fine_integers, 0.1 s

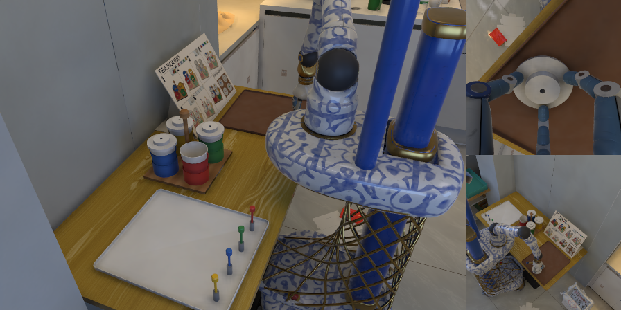R 205 -373 756, 0 -1 -100, 95 32 -1, 65, tips 0 -41 147, 36 20 146, -35 20 147. Base. Camera -36 970 1558, 30 -74 -60, -93 -37 -1
20533,-37253,75555,-18304,-25522,114,6532,0,-4057,14674,3558,2016,14645,-3513,2020,14673,0,0,0

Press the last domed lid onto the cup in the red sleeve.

20533,-37264,75487,-18300,-25528,127,5818,0,-3457,14674,3055,1819,14638,-3018,1723,14670,3,2,0
